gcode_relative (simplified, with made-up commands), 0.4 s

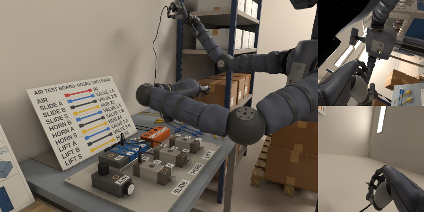R 660 -366 1420, 90 44 -6, -30 70 64, 0, tips 17 36 105, 19 56 107, 7 45 62, -10 43 56, -22 42 51. L 461 88 1054, -39 -76 -52, 76 5 -65, 13, tips 18 -27 106, 17 -67 107, 7 -43 74, -10 -41 66, -21 -39 59. Base. Camera 448 938 1251, 18 -95 -25, -98 -19 0

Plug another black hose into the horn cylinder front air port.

T1 G91 G1 X0.0 Y0.0 Z0.0 A0.0 B0.0 C0.0 S0.6
T2 G91 G1 X0.0 Y0.0 Z0.0 A0.0 B0.0 C0.0 S12.9
